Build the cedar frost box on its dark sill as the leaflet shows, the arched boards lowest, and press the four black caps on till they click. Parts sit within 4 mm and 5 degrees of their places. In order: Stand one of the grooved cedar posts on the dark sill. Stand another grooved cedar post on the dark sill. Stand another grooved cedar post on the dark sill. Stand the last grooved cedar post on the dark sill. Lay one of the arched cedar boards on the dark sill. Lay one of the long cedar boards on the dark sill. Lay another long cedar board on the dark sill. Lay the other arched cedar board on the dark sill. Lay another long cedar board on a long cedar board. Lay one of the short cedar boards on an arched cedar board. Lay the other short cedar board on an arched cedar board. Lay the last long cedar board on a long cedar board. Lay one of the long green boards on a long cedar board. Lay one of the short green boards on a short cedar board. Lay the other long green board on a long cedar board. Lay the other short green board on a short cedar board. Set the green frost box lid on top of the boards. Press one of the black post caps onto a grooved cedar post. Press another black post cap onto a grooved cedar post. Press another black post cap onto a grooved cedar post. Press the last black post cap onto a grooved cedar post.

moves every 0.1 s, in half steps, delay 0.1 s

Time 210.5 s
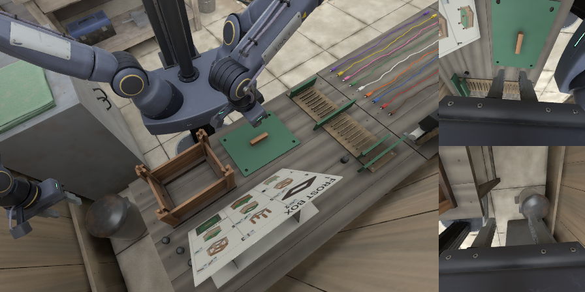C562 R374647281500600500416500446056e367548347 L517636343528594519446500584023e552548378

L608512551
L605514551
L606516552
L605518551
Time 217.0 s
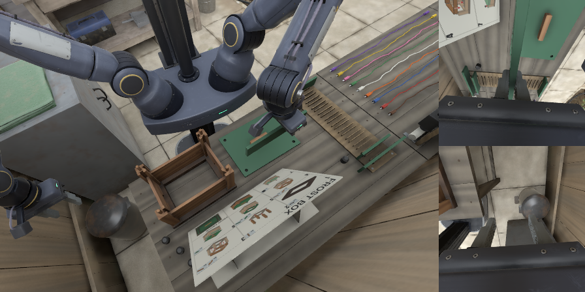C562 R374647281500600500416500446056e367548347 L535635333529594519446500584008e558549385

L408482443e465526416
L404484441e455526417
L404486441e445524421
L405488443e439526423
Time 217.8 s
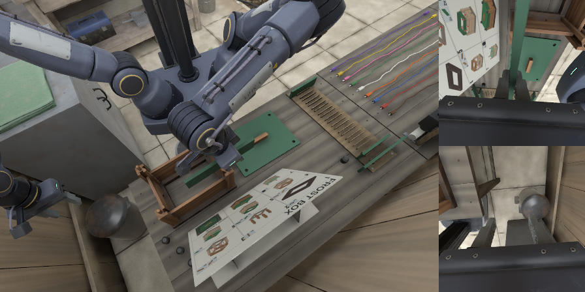C562 R374648281500600500416500446056e367548347 L494630309528594519446499584008e536559353

L412516450
L430528461
L452534473
L477532486
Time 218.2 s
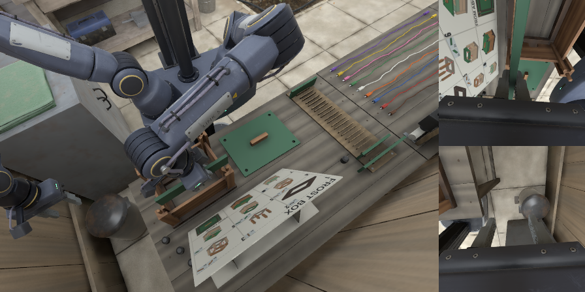C562 R374648281500600500416500446056e367548347 L477634300528594519446499584008e519567343

L493522498
L500512503
hold
hold
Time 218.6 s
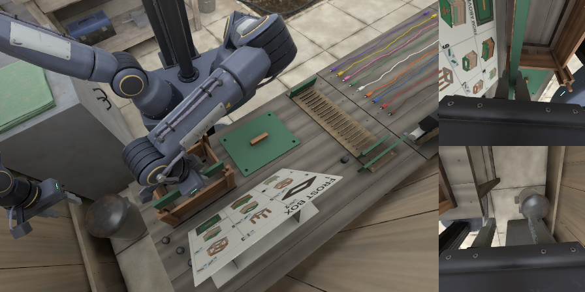C562 R374647281500600500416500446056e367548347 L475639298528594519446500584008e515570340

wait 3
L501496504
hold
L501498504
hold
hold
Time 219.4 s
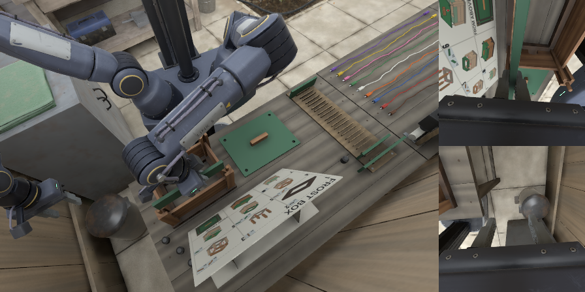C562 R374647281500600500416500446056e367548347 L475639298528594519446500584008e515570341

hold
L503502503
L506506503
L506510503
L504510504
L503510503
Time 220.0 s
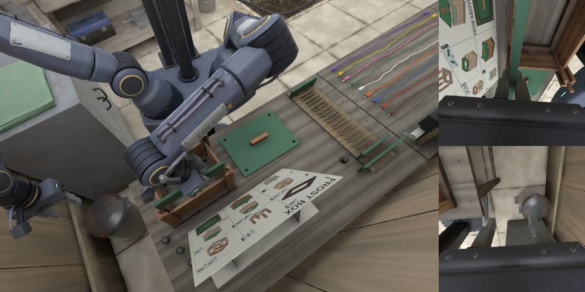C562 R374647281500600500416500446056e367548347 L476640298528594518446500584008e516570340

L503510503
L500510503
L500510503
L500510503
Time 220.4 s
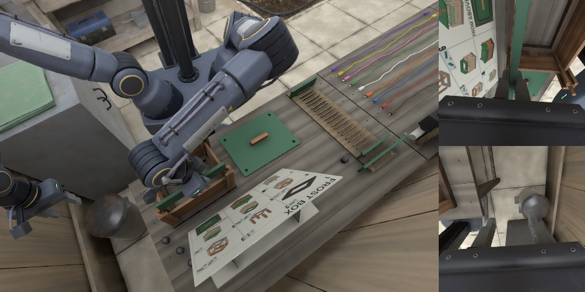C562 R374647281500600500416500446056e367548347 L476642299528594519446500584008e516571340

L503510503
L503510503e503510494
L503510503e503510494
L500510503e502510496
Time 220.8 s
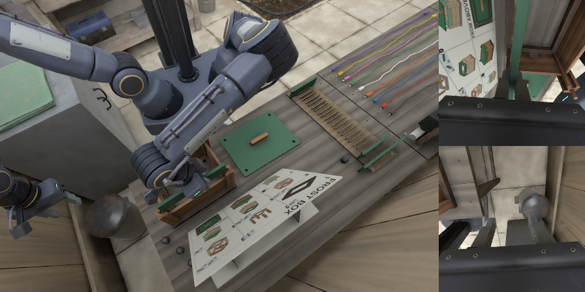C562 R374647281500600500416500446056e367548347 L476645299528594519446500584008e517572339

L500508503
L500508503
L501508501
L501510501
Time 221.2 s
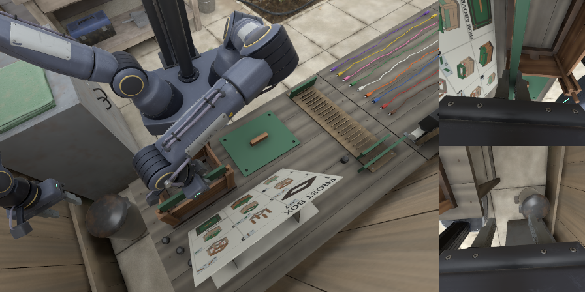C562 R374648281500600500416500446056e367548347 L476647299528594519446500584008e517574339

L500510503
L501506504
hold
hold
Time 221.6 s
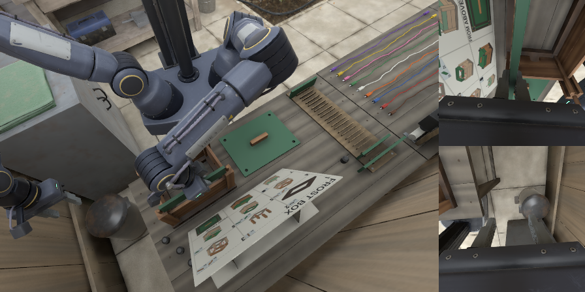C562 R374647281500600500416500446056e367548347 L476649299528594519446500584008e517575338

hold
L500508503
L500518503
L500532503
L501538501
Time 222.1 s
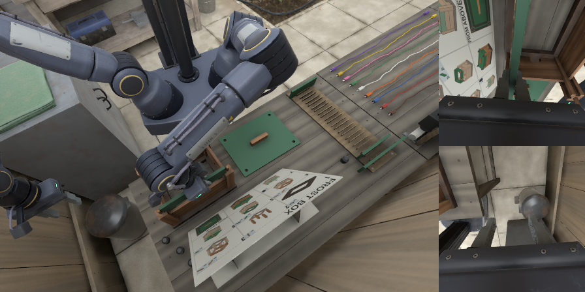C562 R374647281500600500416500446056e367548347 L476651299528594519446500584008e517576338

L503536503
L503528503
L501516501
L500508503
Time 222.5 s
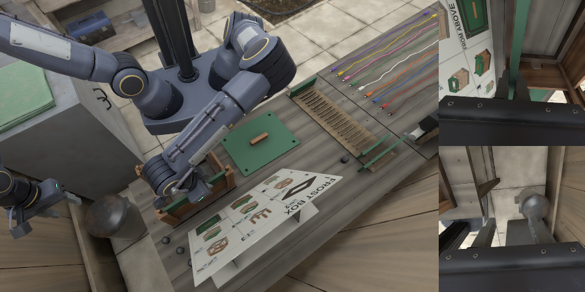C562 R374648281500600500416500446056e367548347 L476658299528594519446500584008e516579336

L500502503
hold
hold
L501500501500500500515
hold
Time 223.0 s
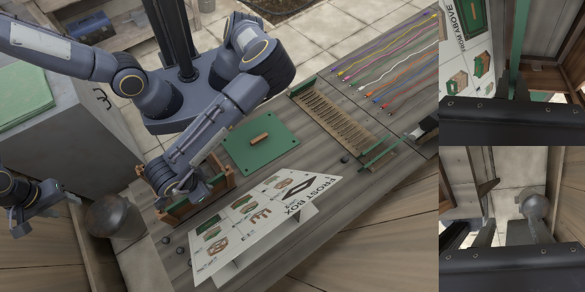C562 R374647281500600500416500446056e367548347 L476660299528594519446500584008e516579336

hold
hold
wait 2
L501482504
L503460503
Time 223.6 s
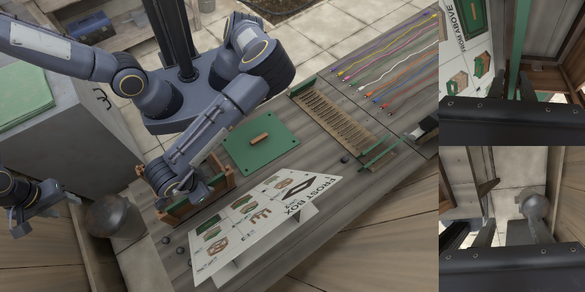C562 R374648281500600500416500446056e367548347 L476660299528594519446500584023e516579336

L510432505499500501500e513470515
L521416508e526462523
L543416515497500503500
L568428522497500506500
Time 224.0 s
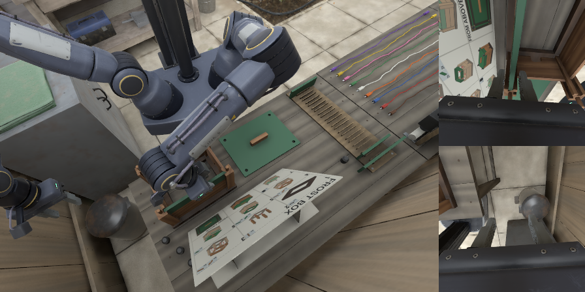C562 R374647281500600500416500446056e367548347 L478648299528594518446500584023e519574339

L588450529497500506500
L605468532498500504500
L610484536e586474557
L610492536497500503500e582480558
